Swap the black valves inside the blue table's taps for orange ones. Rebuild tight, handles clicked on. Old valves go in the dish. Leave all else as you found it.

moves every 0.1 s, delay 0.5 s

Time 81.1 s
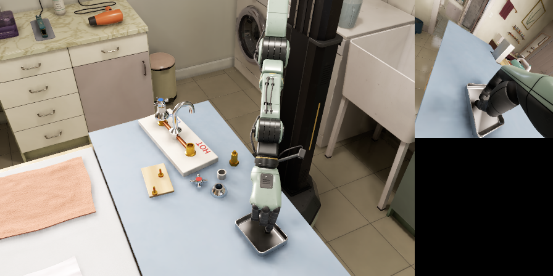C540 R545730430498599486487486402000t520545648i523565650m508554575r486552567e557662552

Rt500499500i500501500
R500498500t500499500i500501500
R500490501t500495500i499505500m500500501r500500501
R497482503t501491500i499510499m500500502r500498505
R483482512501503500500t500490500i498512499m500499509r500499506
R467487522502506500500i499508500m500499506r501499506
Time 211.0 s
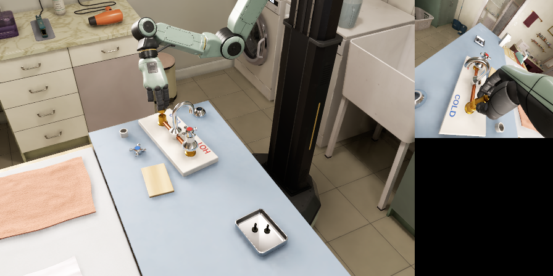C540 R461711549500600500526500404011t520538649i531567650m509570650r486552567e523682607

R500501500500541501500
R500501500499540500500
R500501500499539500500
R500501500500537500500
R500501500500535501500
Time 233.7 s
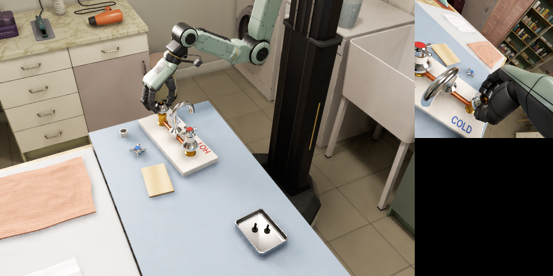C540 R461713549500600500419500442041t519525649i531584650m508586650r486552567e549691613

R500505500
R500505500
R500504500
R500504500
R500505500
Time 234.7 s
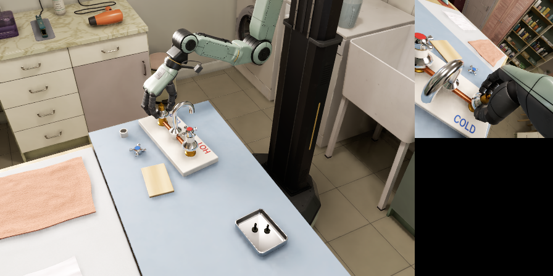C540 R461719548500600500419500442041t520525649i531584650m508586650r486552567e551691614

R500500500
Rt501512498i499494499m500494498
R500500500t500504500i500498500m500498500
Rt500499500i500501500m500501500
hold
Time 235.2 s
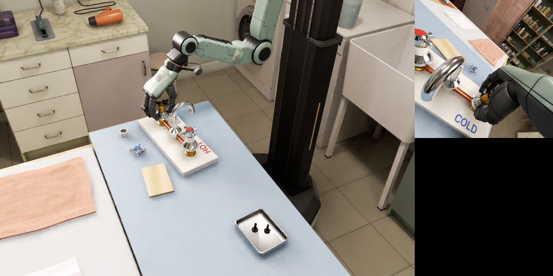C540 R461720549500600500419500442041t520525649i531585650m508586650r486552567e551691614

Ri500501500m500501500
Rt500499500i500501500m500501500
Rt500497500i500503500m500503500
Rt500493500i500508500m500507500r500498503
R500499500t500492500i500510500m500508500r500497507
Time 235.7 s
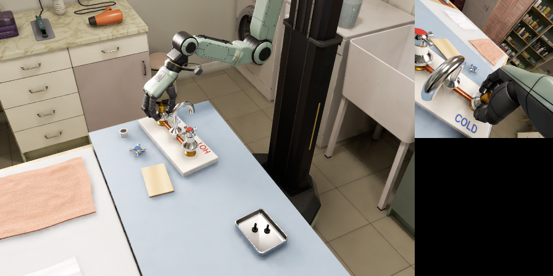C540 R461720549500600500419500442045t520523649i531586650m508588650r486552567e551691614

R500491500t500495500r500497508
R500479500r500498508
R500465500
R497458499500499500500t500501500r500500503
R482470494500494499500r500500502
R465488489500488499500
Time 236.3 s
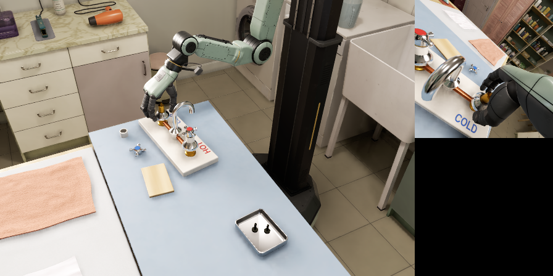C540 R461717549500600500419500442062t519515649i531597650m508596650r486549575e551691614

R455505487500485500500
R453516487500485500500
R457521488500485500500
R462524489499486501500
R468528491499487501500
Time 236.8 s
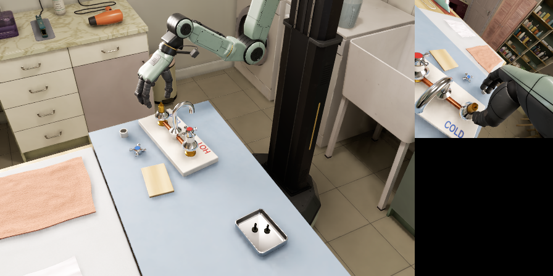C540 R454703546500600500425500434062t519516649i531597650m508597650r486548579e538687607

R473533492499488501500
R481532494499492501500
R491526497
R498516500
R501507501500500501500
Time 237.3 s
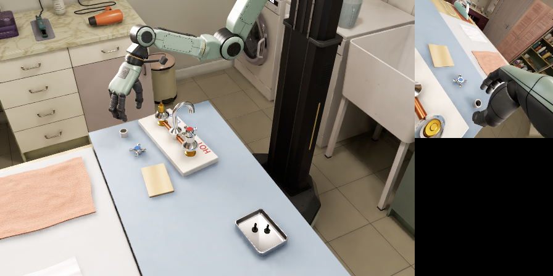C540 R430717539501600500448501415062t519516649i531597650m508597650r486548580e519678602

hold
hold
hold
hold
R500506500t500502500i500498500m500498500
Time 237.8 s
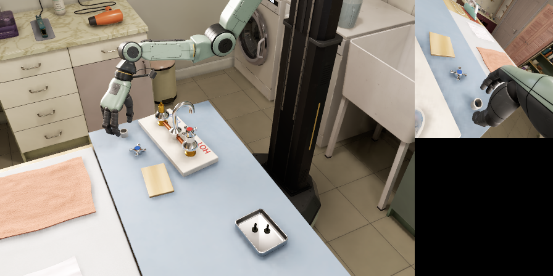C540 R426727538501600500452500412062t519516649i531597650m508597650r486548580e514675601

R501512501t500505500i500495500m500495500
R501513501m500495500
R500511500t500505500i500494500m500495500
R500508500t500504500i500494500m500495500
R500504500t500504500i500494500m500495500
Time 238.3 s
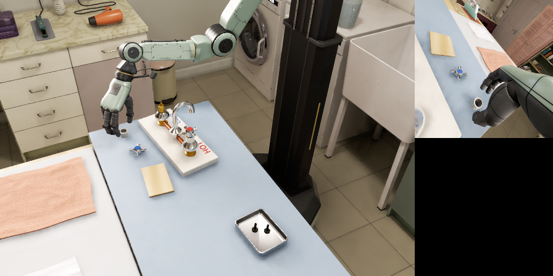C540 R426729538500600500452500412060t519517649i531596650m508596650r486548580e514675601

R500502500t500504500i500494500m500495500
Rt500504500i500494500m500495500
R500500500t500504500i500494500m500495500
Rt500505500i500494500m500495500
Rt500505500i500494500m500495500
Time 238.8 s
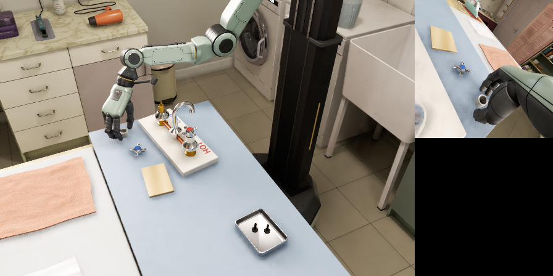C540 R426733538500600500452500412046t520523649i531587650m508588650r486548580e515676601

Rt500505500i500494500m500495500
Rt500505500i500494500m500494500
Rt500505500i500493500m500494500
Rt500501500i500498500m500494500
Rt500505499i499497499m500498499
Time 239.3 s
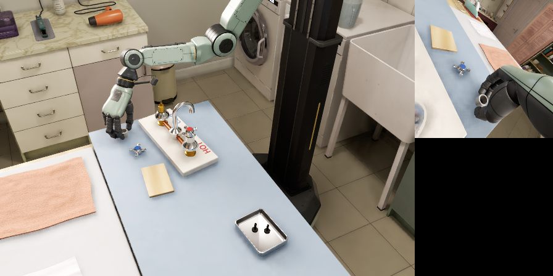C540 R426733538500600500452500412030t520530649i531578650m508580650r486548580e515676601

Rt501512497i499495498m499497498r500501497
Rt501518495i498493497m499495497r500500496
Ri499492497m499494497
Rt501517496i498491497m500492497r500500497
Rr500500497
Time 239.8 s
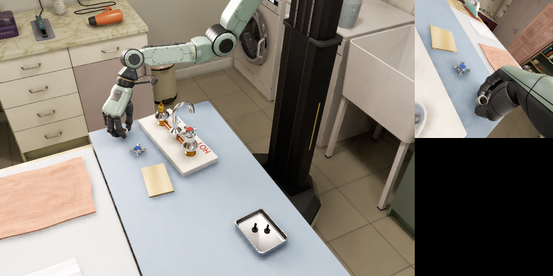C540 R426733538500600500452500412023t520531649i531573651m508574651r486548580e515676601

R500498500i498490497r500500497
R500491500500502500500r500501497
R501481500500505500500r500501497
R505469501500508500500
R510459503500510500500r500501497
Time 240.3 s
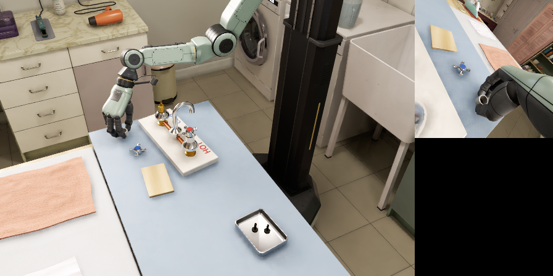C540 R426733538500600500452500412020t520534649i531573650m508574650r486549574e515676601

R518458505500510500500
R526461507500510500500
R534469510501511500500r500502498
R540476512501511499500
R543482513500511499500
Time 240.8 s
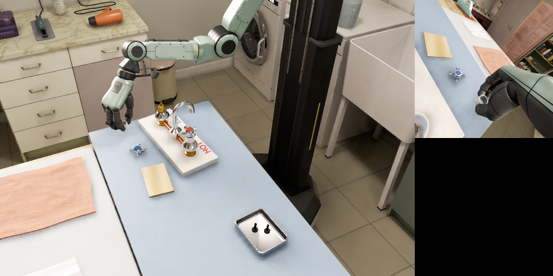C540 R429718539500600499441499419020t520534649i531573650m508574650r486550569e518678602

R544487513500510499500
R540495512501510499500
R533501509501510499500
R519508505
R506512501
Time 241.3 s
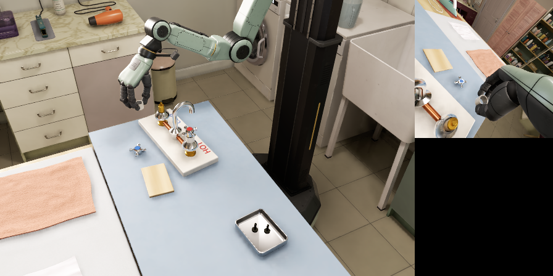C540 R447704545499600499427499432020t520534649i531573650m508574650r486552567e534686606

R500508500
R499503500
hold
hold
hold
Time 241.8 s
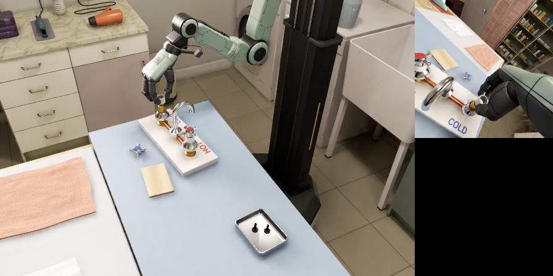C540 R461705549499600500419499442020t520534649i531573650m508574650r486552567e546690611

hold
R499502499
R499503499
R500504500
R500505500t500517495i499491497m500493497
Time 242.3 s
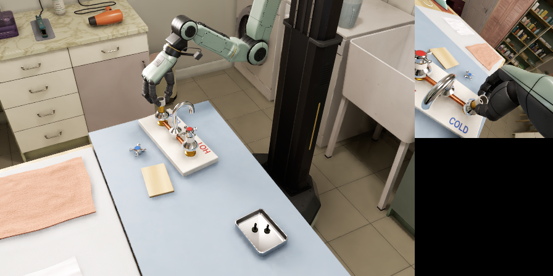C540 R461706549500600500419500442020t520534649i531573650m508574650r486552567e546690611

R500506500
R500505500
R500505500
R500505500
R500505500
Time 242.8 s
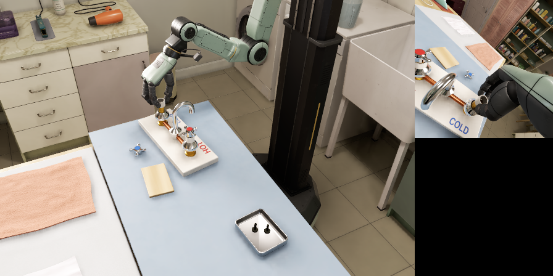C540 R461708548500600500419500442020t520534649i531572650m508574650r486552567e546690611

R500505500
R500505500
R500505500
R501505500
hold
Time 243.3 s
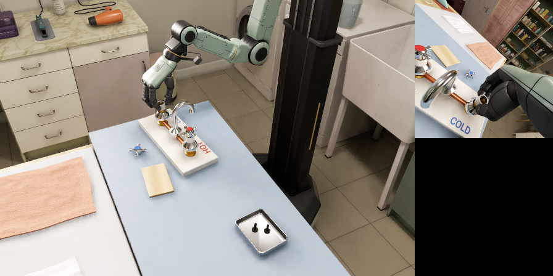C540 R461711548500600500419500442020t519534649i532572650m508575650r486552567e548690612

R500501500
hold
hold
R500501500t501512497i498494498m500494498
Rt500504499i499498499m500498499
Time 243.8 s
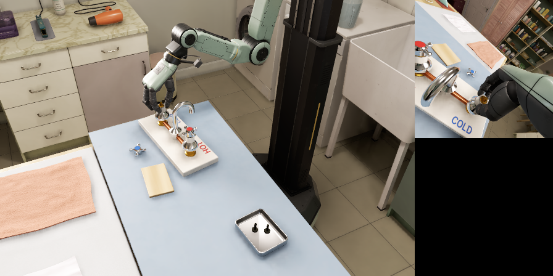C540 R461713548500600500419500442020t519534649i532572650m508575650r486552567e549691612

Rt500499500i500501500m500501500
hold
Ri500501500m500501500
Rt500499500i500501500m500501500
Rt500497500i500503500m500503500
R500499500t500494500i500509500m500508500r500498504
R500491500t500492500i500512500m500510500r500497507
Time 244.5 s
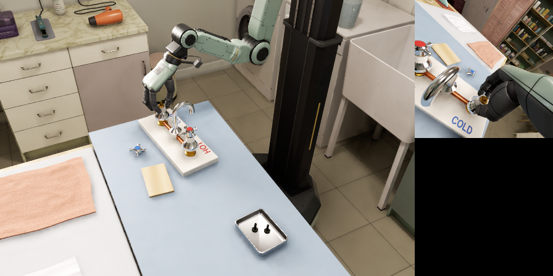C540 R461713548500600500419500442023t519532649i531574650m508576650r486552567e549691612

R499482499t500491500i499512500m500511500r500497508
R496474493t501491500i499511500m500509500r500498507
R491473484500499500500t501495500r500499505
R484487472500497500500r500500504
R479505463500496500500i500501500
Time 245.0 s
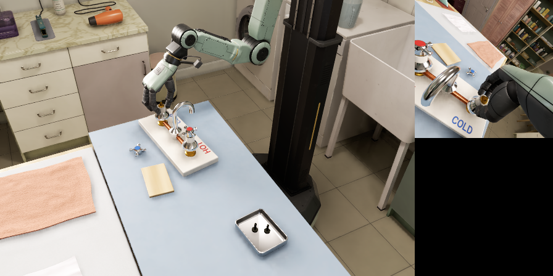C540 R461712548500600500419500442037t519527649i532582650m508584650r486550571e548691612

R477514460500497500500
R478518461500497500500
R479522463500496500500
R480526465499496501500
R483530471499497501500
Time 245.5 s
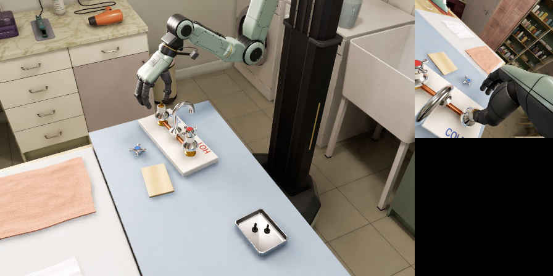C540 R456703539500600500421500439055t520519649i531593650m509592650r486548579e537686603

R487533477499497501500
R493529486499496501500
R497522495499496501500
R499511500
hold
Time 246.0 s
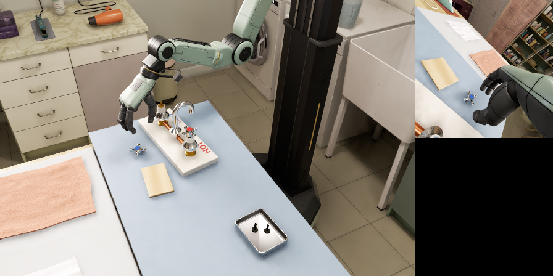C540 R444715519501600501425501434055t520519649i531593650m509593650r486548580e527679592

hold
R500508500t500504500i500496500m500496500
R500514500t500506500i500495500m500495500
R500515500i500495500m500495500
R500511500t500505500i500494500m500494500
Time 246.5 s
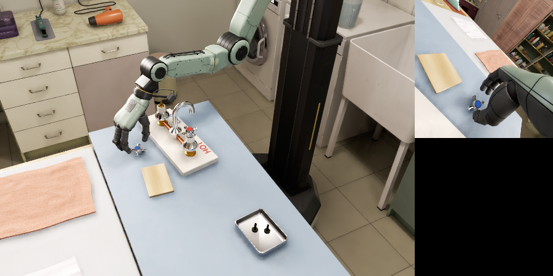C540 R441726513500600500428500430055t520519649i531593650m509593650r486548580e526678591

R500508500t500504500i500494500m500494500
R500506500t500504500i500494500m500494500
Rt499505500i500494500m500494500
Rt499505500i500494500m500494500
Rt500501500i500499500m500499500
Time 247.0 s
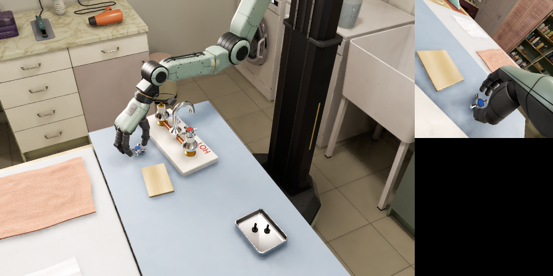C540 R441732513500600500428500430044t520524649i531588650m509587650r486548580e526679591

Rt501507498i500497499m499498498r500500499
Rt502513497i499495498m499495497r500500496
Rt502517496i499493498m499493497
Rt501515496i499493498r500500496
Rt501516496i499492498m500493498r500500497
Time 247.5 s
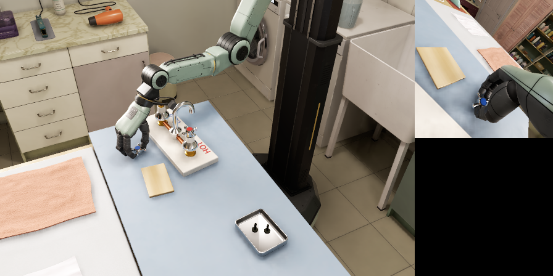C540 R441734513500600500428500430033t519528649i531580651m509580651r486548580e526679591

Rr500500497
R500498500500499500500t501515497r500501497
R500490500500497500500
R500480501500494500500r500501497
R502468505500491500500
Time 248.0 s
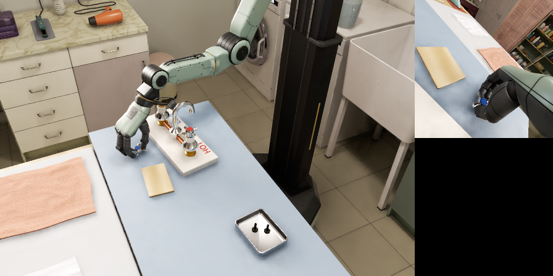C540 R441734513500600500428500430031t520530648i530580650m508579649r486549575e526679591

R505459510500489500500r500501497
R510457517500487500500
R515461525500486499500
R518469532500487499500r500501499
R521475537501487499500
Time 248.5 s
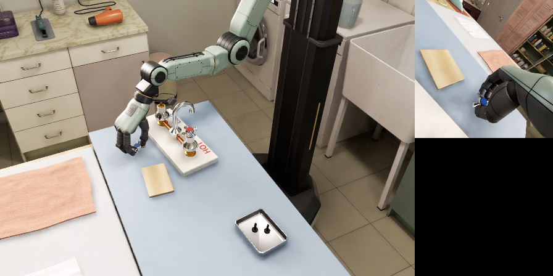C540 R441728514500600500433500426030t520530649i530580650m509579649r486550570e525678592

R523481540501487499500
R523485541500487499500
R522491538501487498500
R519496533501487498500
R512502521501490499500
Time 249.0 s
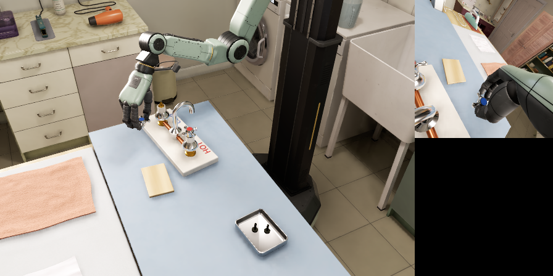C540 R450706529499600500456499410030t520530649i530580650m509579649r486551568e527682600

R505508509501494499500
R502506502
R500503501501499499500
hold
hold
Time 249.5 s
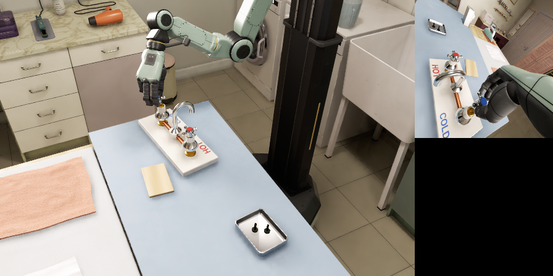C540 R460701546499600499476499403030t520530649i530580650m509579649r486551568e532685608

R500499500
R501500499
R501501499
R501503500
R501504500
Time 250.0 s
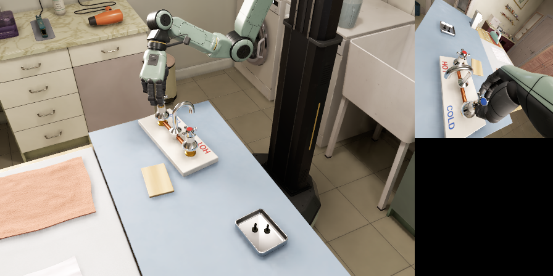C540 R461704547500600500480500402030t520530649i530580650m509579649r486551568e531685609

R500504500
R500504500
R500505500
R500504500
R500502500
